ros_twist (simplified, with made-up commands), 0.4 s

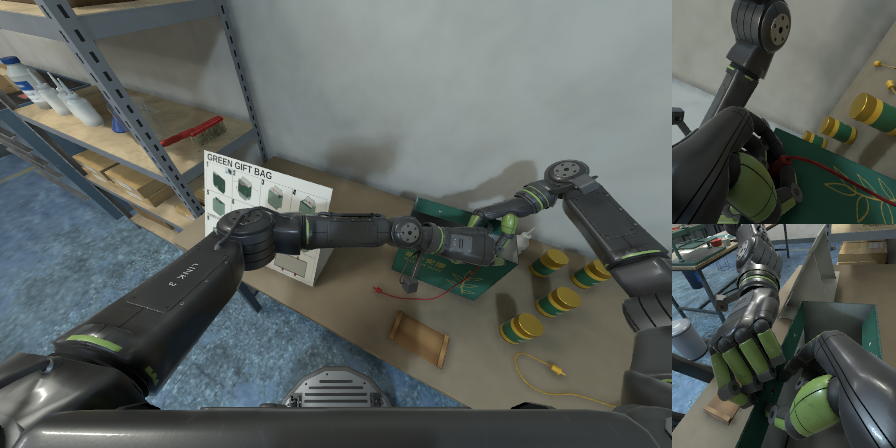R 388 -340 974, -64 28 -72, 40 92 0, 16, tips 15 25 124, 15 68 125, 7 44 75, -10 40 66, -21 39 59. L 368 -337 958, 24 -65 -72, 43 73 -52, 2, tips 21 -34 106, 18 -58 108, 6 -45 62, -10 -43 56, -22 -42 51. Base. Head 0 50. Camera 101 -4 1411, 64 0 -77, 0 -100 0

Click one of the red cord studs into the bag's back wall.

right_twist: {linear: {x: -0.002, y: 0.003, z: -0.001}, angular: {x: 0.00, y: 0.00, z: 0.00}}
right_gripper: {position: 0.015}
right_thumb: {thumb_x: 0.001, thumb_y: 0.004, thumb_z: 0.000}
right_index: {index_x: 0.001, index_y: -0.003, index_z: 0.002}
right_middle: {middle_x: 0.000, middle_y: 0.000, middle_z: 0.000}
right_ring: {ring_x: 0.000, ring_y: 0.000, ring_z: 0.000}
right_little: {little_x: 0.000, little_y: 0.000, little_z: 0.000}
left_twist: {linear: {x: 0.001, y: 0.000, z: -0.001}, angular: {x: -0.01, y: -0.04, z: 0.04}}
left_gripper: {position: 0.000}
left_thumb: {thumb_x: 0.000, thumb_y: 0.000, thumb_z: 0.000}
left_index: {index_x: 0.000, index_y: 0.000, index_z: 0.000}
left_middle: {middle_x: 0.000, middle_y: 0.000, middle_z: 0.000}
left_ring: {ring_x: 0.000, ring_y: 0.000, ring_z: 0.000}
left_little: {little_x: 0.000, little_y: 0.000, little_z: 0.000}
cmd_vel: {linear: {x: 0.000, y: 0.000}, angular: {z: 0.000}}
head: {pan: 0.00, tilt: 0.00}
